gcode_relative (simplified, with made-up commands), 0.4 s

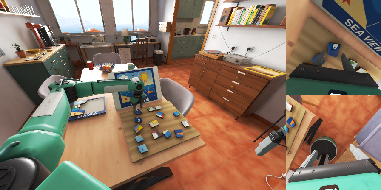R 424 -286 253, 0 0 -100, 0 -100 0, 110. L 626 299 55, 0 0 -100, 95 -32 0, 55. Base. Camera 135 36 576, 74 34 -58, 41 -91 0

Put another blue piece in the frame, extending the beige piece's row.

T2 G91 G1 X-0.3 Y1.3 Z-0.4
